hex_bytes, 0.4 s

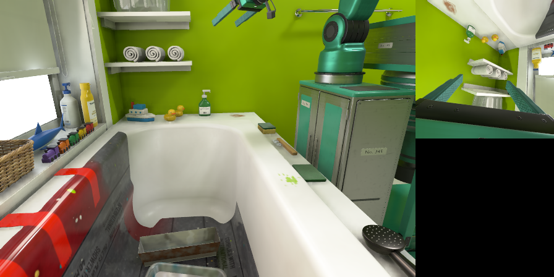R 84 -133 1130, -60 41 69, -74 4 -67, 128. Camera 753, 0 32 95, 100 2 0

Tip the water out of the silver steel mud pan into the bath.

7DB8FE7F370085A9B4000
